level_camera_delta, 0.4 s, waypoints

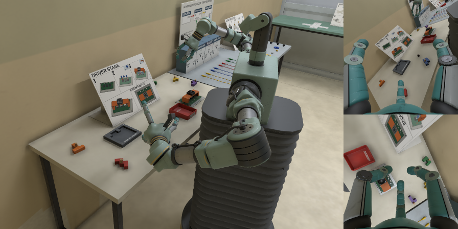R 84 597 1651, -52 85 -11, -4 11 99, 37, tips 0 -30 147, 21 12 147, -21 12 147. L -38 581 925, -13 7 99, 99 1 13, 142, tips 0 82 147, 71 -41 147, -71 -41 147. Base. Camera 849, 2 51 86, 100 -4 0

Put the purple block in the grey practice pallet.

R544558588498515478485t500508498i490495496m510495496 L500500499
